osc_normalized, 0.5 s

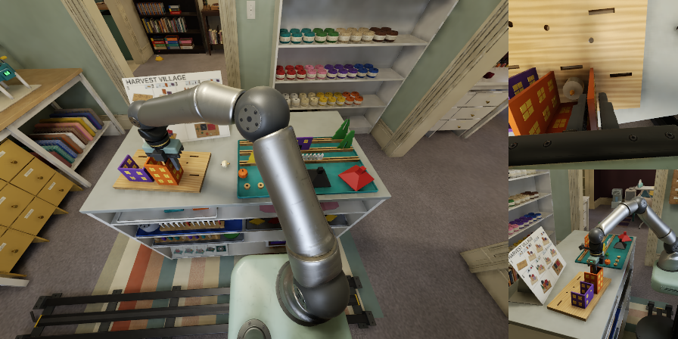R 429 439 92, 0 0 -100, -9 -100 0, 15. Base. Head -2 51. Camera 8 148 589, 62 -2 -78, -3 -100 0

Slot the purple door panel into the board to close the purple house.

[0.004, -0.014, 0.468, 0.000, -0.001, 0.007, 0.72, 0.000, 0.000, 0.000, 0.000, 0.000]
